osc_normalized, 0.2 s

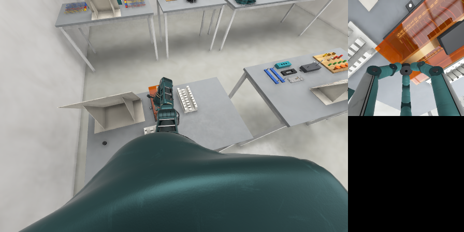R 558 -66 949, 3 -11 -99, 34 -93 12, 23, tips 0 -20 152, 17 10 152, -17 10 152. Base. Camera 92 -17 1718, 44 -13 -89, -28 -96 0

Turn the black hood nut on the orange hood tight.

[0.000, 0.002, 0.000, -0.002, 0.002, -0.622, 0.88, 0.000, 0.000, 0.000, 0.000, 0.000, 0.000, 0.000, 0.000, 0.000, 0.000, 0.000, 0.000]
